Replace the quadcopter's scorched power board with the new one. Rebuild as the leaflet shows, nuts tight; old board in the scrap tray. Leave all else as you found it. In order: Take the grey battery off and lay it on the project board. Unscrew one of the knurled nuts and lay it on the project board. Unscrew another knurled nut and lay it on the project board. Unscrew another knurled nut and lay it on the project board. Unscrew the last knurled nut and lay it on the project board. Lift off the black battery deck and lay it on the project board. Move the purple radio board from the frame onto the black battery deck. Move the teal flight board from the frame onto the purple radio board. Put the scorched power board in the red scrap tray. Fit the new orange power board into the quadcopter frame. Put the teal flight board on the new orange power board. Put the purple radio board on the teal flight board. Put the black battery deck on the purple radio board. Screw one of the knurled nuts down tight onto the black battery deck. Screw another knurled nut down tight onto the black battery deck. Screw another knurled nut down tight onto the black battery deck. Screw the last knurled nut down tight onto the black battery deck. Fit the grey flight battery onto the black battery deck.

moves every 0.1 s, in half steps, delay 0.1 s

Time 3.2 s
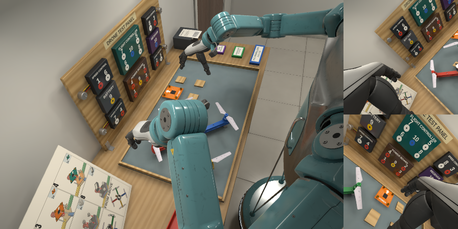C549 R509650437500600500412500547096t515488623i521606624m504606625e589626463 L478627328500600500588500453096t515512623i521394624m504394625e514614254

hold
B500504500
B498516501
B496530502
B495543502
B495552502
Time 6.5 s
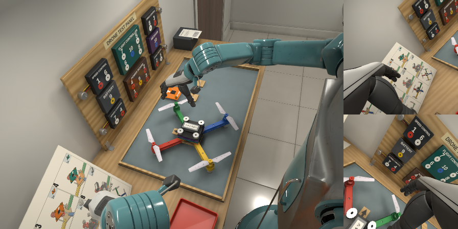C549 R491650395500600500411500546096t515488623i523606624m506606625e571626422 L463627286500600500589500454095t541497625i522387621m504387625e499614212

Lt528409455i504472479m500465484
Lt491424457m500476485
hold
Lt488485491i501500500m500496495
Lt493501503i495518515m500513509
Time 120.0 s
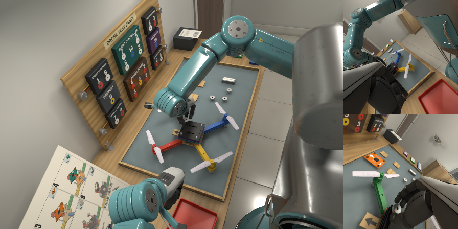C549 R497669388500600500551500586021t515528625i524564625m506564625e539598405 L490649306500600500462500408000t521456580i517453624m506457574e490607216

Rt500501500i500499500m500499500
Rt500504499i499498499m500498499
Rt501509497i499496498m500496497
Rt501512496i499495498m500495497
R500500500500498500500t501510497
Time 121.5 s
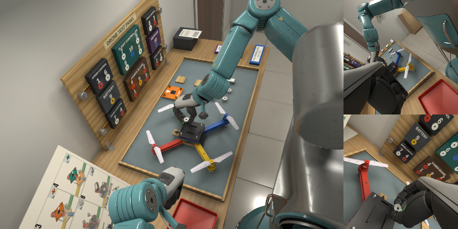C549 R498670388500600500405500530014t516532624i523561625m506562625e567593431 L490649307500600500462500408000t521456580i517453624m506457574e490607215

R500500503498406499500e552496525
R500500503498424499500
R499500504498438499500
R499500504500442500500
R497500503499440502500e507558526
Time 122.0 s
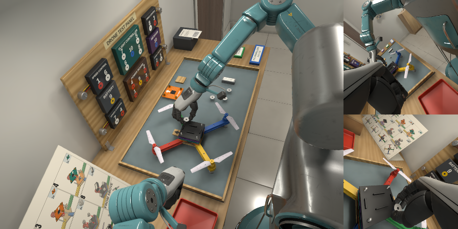C549 R498670388501600500406501465014t516533624i523561625m506562625e575592435 L490649307500600500462500408000t521456580i517453624m506457574e490607216

R497500503499436502500e503592531
R497500503500434500500e496592523
R497500503501430498500t498510497e476588506
R499502502500412497500e460584492
R499502502498394499500
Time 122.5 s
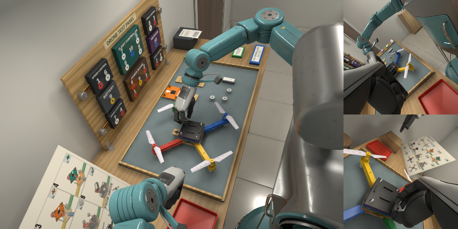C549 R498670389501600501453501412014t516532624i523560625m506562625e571616439 L490649307500600500462500408000t521456580i517453624m506457574e490607215

R499500502500384500500
R498500499500382500500
R498500499500382500500e403496426
R498500499501382498500
R497500497503382500500e420486415
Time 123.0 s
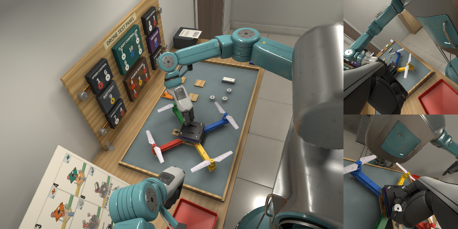C549 R497670389500600499555499417014t515532624i523560625m506562625e548620423 L490649307500600500462500408000t521456580i517453624m506457574e490607216

R498500496503382500500e437474419
R498500496503382500500e451460425
R498500496503390500500t499508498i500496499m500497499e465458439
R498498499503426500500t500503500i500499500m500499500
Rt500499500i500501500m500501500
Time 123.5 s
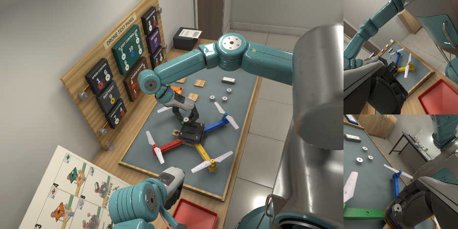C549 R497670388500600499600500497015t515532624i524560625m506562625e537613407 L490649306500600500462500408000t521456580i517453624m506457574e490607216

R500498503503536500500t500499500i499502500m500501500e504500508
R500498503503590500500t500498500i500502500m500502500
R500498503502612501500t500498500i500503500m500502500e536502556
R500498503500616500500t500495500i500507500m500505500
R502498501500618500500i500508500m500505500e567492579
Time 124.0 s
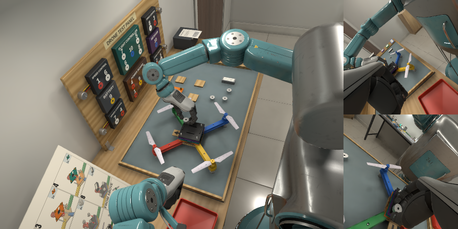C549 R497669389500600500580500440020t515529624i524564625m506565625e541614413 L490649307500600500462500408000t521456580i517453624m506457574e490607215

R502500501500618500500t500496500i500505500
R502500501500618500500e592482577
R502498501499618502500
R502498501499616502500m501500500e591466553
R503500500499612502500
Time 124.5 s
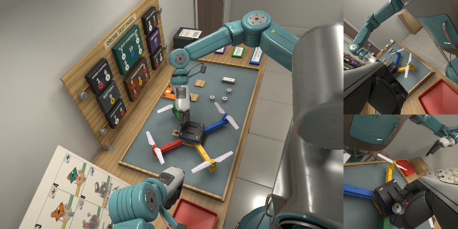C549 R497669389501600501482501402030t515525624i524570625m506569625e562610433 L490649307500600500462500408000t521456580i517453624m506457574e490607215

R501500498499596502500e558440515
R501498498499576502500
R501498498500568500500
R500500497500562500500
R500500497500552500500e485402440
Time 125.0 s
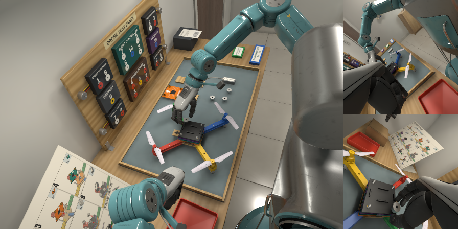C549 R498669389500600500418500443030t515525624i524570625m507569625e574594435 L490649307500600500462500408000t521456580i517453624m506457574e490608216

R501500498500544500500e480416436
R503498500500542500500e489452460
R503500500498542499500e498500499
R499500502500542500500e502528523
R497500500500556500500e494552532
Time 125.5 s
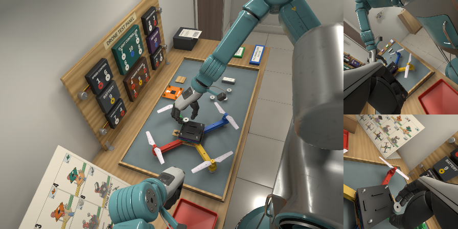C549 R498669389501600500402501481030t515525624i524570625m507569625e572579425 L490649307500600500462500408000t521456580i517453624m506457574e490607216

R498500499500582500500e474546515
R497500500499602502500e451532490
R496498499502610501500
R498500499502616501500
R500500497500618500500
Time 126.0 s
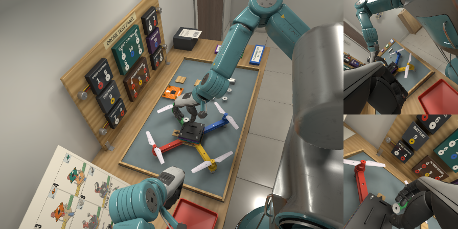C549 R497669389500600500427500569030t515525624i524570625m507569625e558588422 L490649307500600500462500408000t521456580i517453624m506457574e490607216

R500502500501618498500t500504500i500496500m500496500e424508423
R500504500501618498500i500495500m500495500
R500504497501618498500t500504500i500495500m500495500
R498504499501618498500t500504500i500495500m500495500e450536448
R500502500501600498500t500504500i500495500m500496500
